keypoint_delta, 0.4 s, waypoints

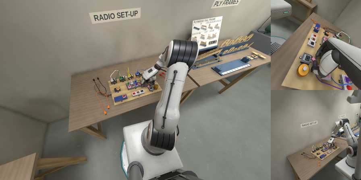R 124 698 550, 3 99 -13, -97 0 -23, 8, tips 25 45 155, 25 88 156, 9 62 105, -14 57 94, -30 56 85. Base. Camera 715, 0 81 58, 100 0 0

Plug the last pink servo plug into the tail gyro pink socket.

R500515497505500501496500498t500500501i500500501m500500500r500500500l501500500 B500500500
